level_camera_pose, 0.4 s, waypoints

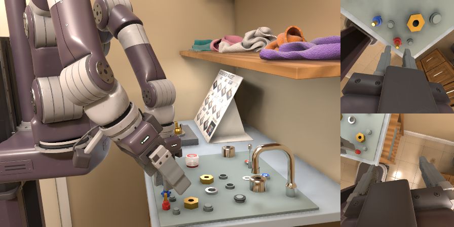R -22 237 575, 47 83 29, 53 -1 -85, 94. L -34 343 786, 0 100 1, 61 1 -79, 29. Base. Camera 423, -1 21 98, 100 6 0
R494559394547583529553499415094 L491586446500600501561501421029 B500500500

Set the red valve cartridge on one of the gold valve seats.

L492586446500600500562500421029
